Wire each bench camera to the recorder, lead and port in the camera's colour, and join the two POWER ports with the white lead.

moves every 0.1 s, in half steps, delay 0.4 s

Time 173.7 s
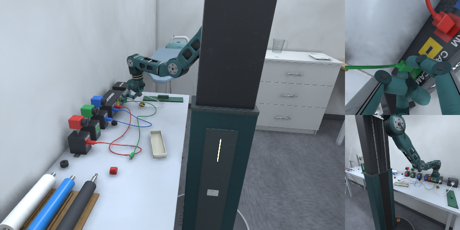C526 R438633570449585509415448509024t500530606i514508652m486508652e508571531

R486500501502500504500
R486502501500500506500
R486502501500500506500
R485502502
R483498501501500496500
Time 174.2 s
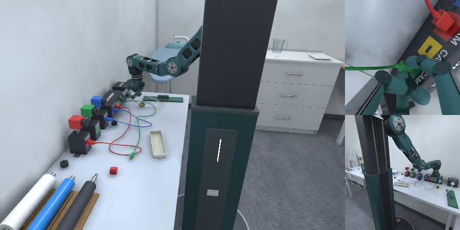C526 R437633570448585510415448509024t500530606i513508652m486508652e507570532

R482494502501500487500
R482494502499498489500
R483500501
R486506501501500511500
R486508501503500524500
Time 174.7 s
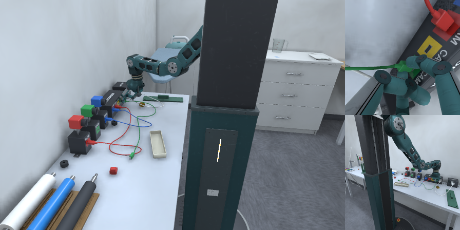C526 R437632570450586510414450509024t500530606i513508652m486508652e505568532

hold
R483502501502498507500
R480498501501500490500
R480496501499500483500
R480498501500498494500
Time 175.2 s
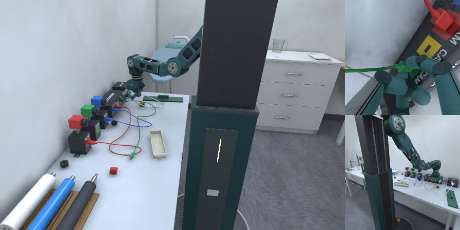C526 R436633570444583510418444509024t500530606i513508651m486508652e509571531

R483502501502498513500
R486504501502500513500
R490500499500500503500
R489500501500500497500
hold
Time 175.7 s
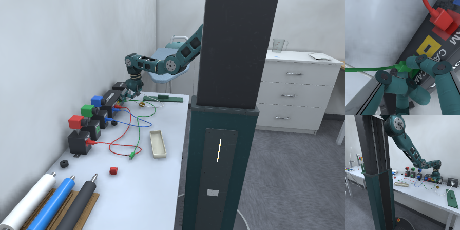C526 R436632571449585510415448509024t500530606i513508651m486508652e505568533

hold
R493500499
R496500499
R501502499
R506502500
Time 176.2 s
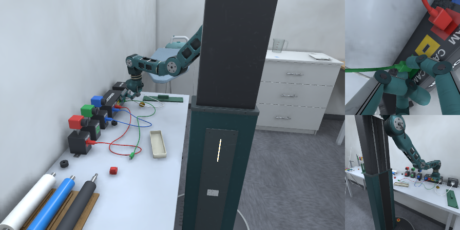C526 R435633570447584510416447509024t500530606i513508651m486508652e507569532

R507502498
hold
hold
hold
R504500498i508505500m494503500
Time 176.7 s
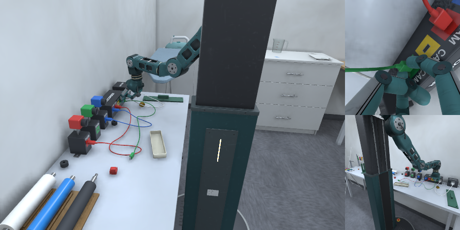C526 R436633570447584511416446509025t500530606i514508652m486508652e508571531

Ri511506499m492505500
Ri510506498m489506500
Ri507504499m493504500
Ri499499501m501500500
Ri496498502m504498500
Ri495497502m505497500
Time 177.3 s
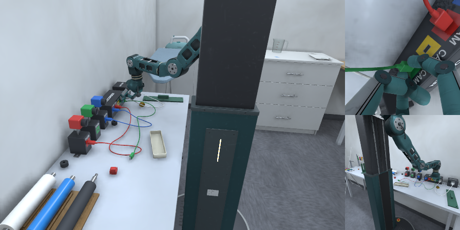C526 R436633570447584510416446509033t500529606i520511651m481511652e508571531

hold
hold
hold
R520484499
R541466496
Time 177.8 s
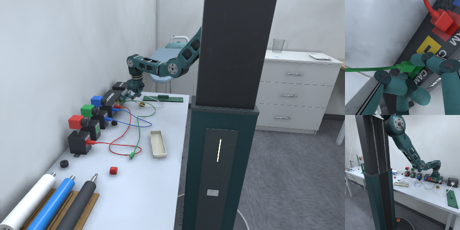C526 R436633570447584510416446509034t500530606i520512652m480511652e508571531

R563454492502498504500
R574450483505496507500
R570458458511486512500
R554470430514474515500
R534484405512462513500
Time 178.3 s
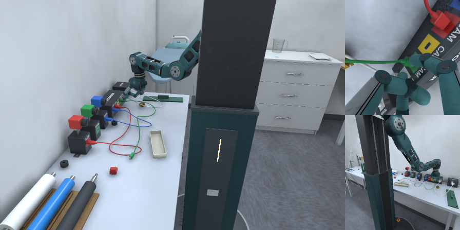C526 R442628570447584510416446509032t500530606i519511652m482511652e512573530

R519492394509456508500
R512498387506454502500
R509500388504454501500
R509498388504454501500
R509498388504452501500
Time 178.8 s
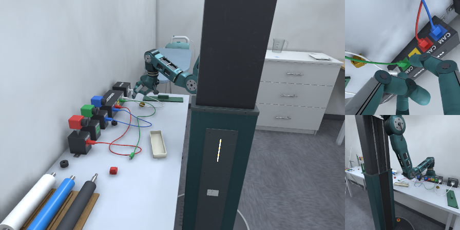C526 R455620551436577504424438483032t500529606i519511652m482511652e532586515

R509498388503452500500
R509498388503454500500
R506496388503454500500
R508498389501454499500
R506498388501452499500
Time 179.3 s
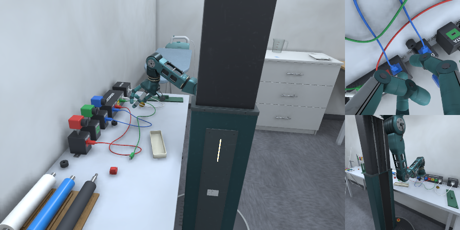C526 R458619522439577481437439452032t500530606i519511652m482511652e540589507

R509498388500452500500
R508496386500452500500
R506498388501454499500
R506504388501456496500
R506512391502458491500
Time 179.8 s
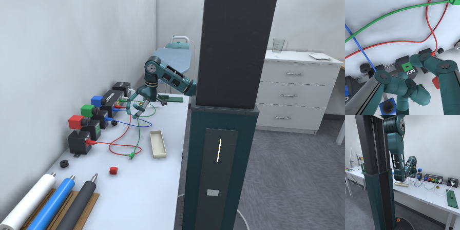C526 R460619492452578460462441429032t500530606i519511652m482511652e542589503

R506528401503466484500
R505544413505476480500
R502552438506488478500
R501546460506496478500
R502526483
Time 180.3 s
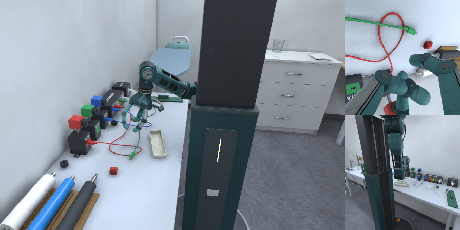C526 R462621464474582448487444418032t500530606i519511652m482511652e534587497

R502510494501500496500
hold
hold
Rt500496511i497498500m498501500
Rt500483529
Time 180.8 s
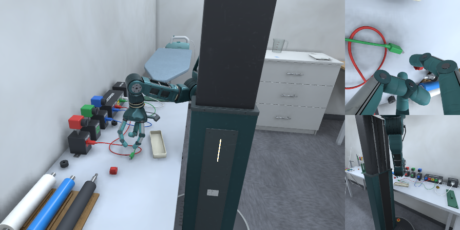C526 R463630454489586450484449415032t500530606i519511652m482511652e527585492

Rt500474535
Rt500473530
Rt500481517
Rt500489509
hold
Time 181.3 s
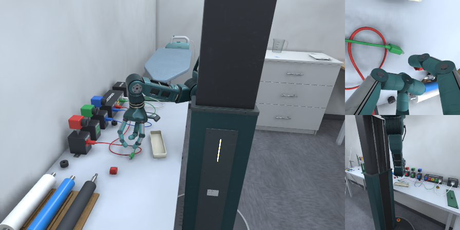C526 R463630454488586450484449415022t500516632i516509653m480512652e527585492

Rt500503497
Rt500503497
Rt500499500
hold
hold
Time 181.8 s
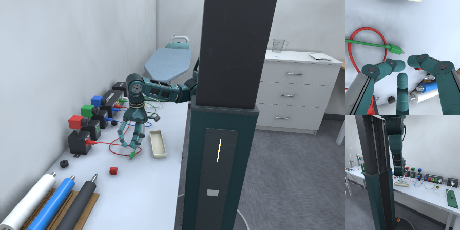C526 R463630454488586450484449415014t500496651i516509652m480512652e527585492

R489512501500504497500
R479524503501508496500t500499501
R480528504501510496500
R489526501
R497522500
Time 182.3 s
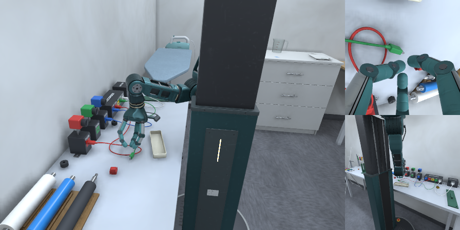C526 R462631454489586450483449416014t500496650i516509652m480512652e526585492

R500514500
R503510500
R503510500
R506508500
R508502500
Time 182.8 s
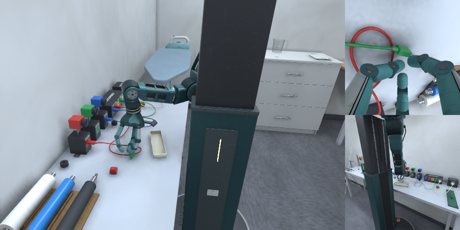C526 R460637455488587451478450416014t500495651i516509652m480512652e524584491

R513502498
R514504496i500500501
R514504496
R511504497
R511502497
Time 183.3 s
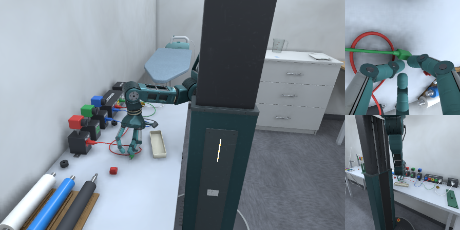C526 R461638455488586451479450416014t500495651i515509652m480512652e525584492

R513500498i498499499
R514500496i497498498
R514500496t500497500i496498497
R512498495t500498500i499499498
R511498497t500499500i501501500
